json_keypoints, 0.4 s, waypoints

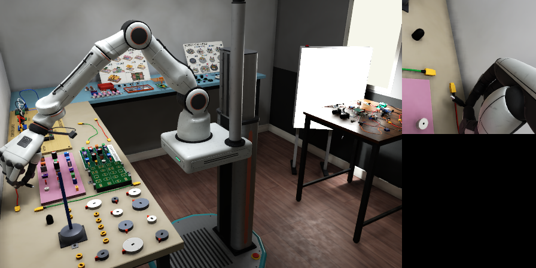R 767 46 911, 28 -17 -94, 66 75 6, 0, tips 25 56 155, 26 75 157, 10 63 90, -14 59 81, -31 59 73. Base. Camera 642 1226 1516, -41 -82 -39, -89 46 -2
{"arm": {"points": [732.8, 65.7, 1024.2, 760.0, 38.2, 910.2, 773.2, 53.2, 911.5], "thumb": [24.5, 56.3, 154.7], "index": [26.4, 74.6, 156.9], "middle": [9.6, 62.9, 90.0], "ring": [-14.3, 58.8, 80.6], "little": [-30.8, 59.1, 72.9]}, "base": [0.0, 0.0, 0.000]}

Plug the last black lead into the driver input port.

{"arm": {"points": [741.2, 33.3, 1119.6, 758.7, 24.4, 1000.7, 773.8, 38.3, 1003.7], "thumb": [26.6, 70.3, 147.6], "index": [29.4, 61.5, 148.9], "middle": [9.6, 64.4, 89.0], "ring": [-14.2, 60.6, 79.4], "little": [-30.3, 59.1, 72.4]}, "base": [0.3, 0.1, 0.000]}
